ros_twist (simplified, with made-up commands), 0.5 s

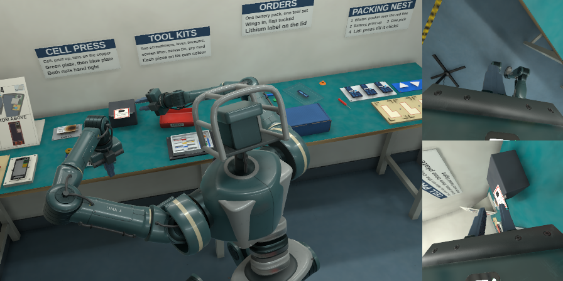R 747 -75 131, 83 45 -35, -30 -18 -94, 28. L 422 243 171, 1 0 -100, 0 -100 0, 0. Base. Camera -560 561 1119, 60 -47 -65, -65 -76 -5

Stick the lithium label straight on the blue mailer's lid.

right_twist: {linear: {x: 0.000, y: 0.000, z: 0.000}, angular: {x: 0.00, y: 0.00, z: 0.00}}
right_gripper: {position: 0.028}
left_twist: {linear: {x: 0.000, y: 0.000, z: 0.000}, angular: {x: 0.00, y: 0.00, z: 0.00}}
left_gripper: {position: 0.000}
cmd_vel: {linear: {x: 0.006, y: 0.016}, angular: {z: 0.022}}
